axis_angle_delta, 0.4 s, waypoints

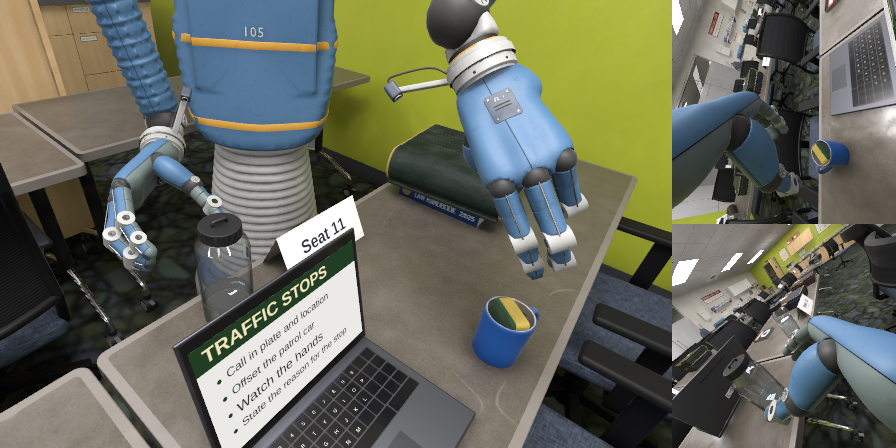R 750 -85 127, 64 64 -42, 71 -71 0, 120, tips 26 1 198, 37 147 200, 7 147 199, -22 149 194. L 908 439 246, 5 53 -85, -100 9 0, 100, tips 27 -12 198, 42 -137 200, 12 -138 200, -18 -65 106. Camera 1342 104 559, -82 11 -57, 9 99 7

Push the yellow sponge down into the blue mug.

done
